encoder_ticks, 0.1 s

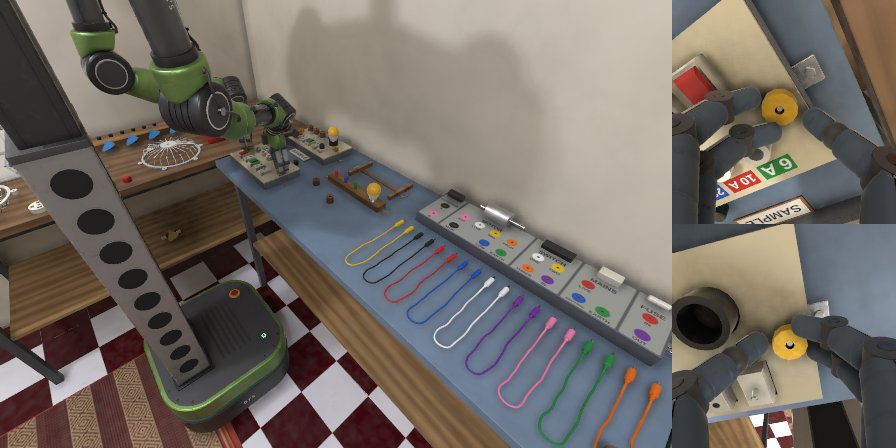R joints -32 2 74 36 -54 114, 423 45 851, 0 -1 -100, -13 -99 1, 22, tips 0 -20 144, 12 14 144, -12 24 147. L joints 1 -11 88 -37 -56 -112, 424 278 852, -1 -2 -100, 60 80 -2, 21, tips 0 22 144, 12 -25 148, -12 -8 142. Torso joints 827. Base. Camera -31 -824 1413, 48 59 -65, 77 -64 0
1682,2072,2895,2458,1430,3341,22,0,-20,144,12,14,144,-12,24,147,2057,1920,3051,1628,1411,777,21,0,22,144,12,-25,148,-12,-8,142,827,0,0,2048

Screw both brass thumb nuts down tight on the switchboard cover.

1679,2068,2898,2454,1427,3345,33,0,-24,145,12,29,146,-12,24,146,2061,1914,3053,1631,1413,775,43,0,28,145,12,-29,147,-12,-37,147,827,0,0,2048
